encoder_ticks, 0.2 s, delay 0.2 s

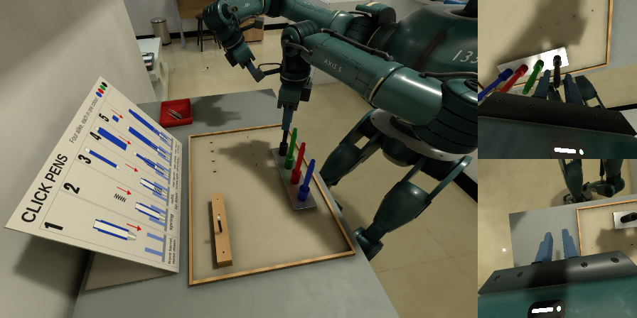R joints 127 68 -121 98 -54 115 -131, 334 -364 180, -51 14 -85, 29 96 -1, 20. L joints 98 -11 -84 76 97 -96 -142, 377 -148 140, 0 0 -100, -77 -64 0, 27. Torso joints 256. Base. Camera 737 210 503, -34 -61 -72, -85 52 -3
3492,2819,670,3159,1439,3352,554,20,3164,1919,1088,2913,3147,956,428,27,256,0,0,2048

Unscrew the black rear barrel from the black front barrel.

3491,2819,670,3159,1438,3352,554,20,3129,1925,1058,2933,3116,991,220,27,257,0,0,2048
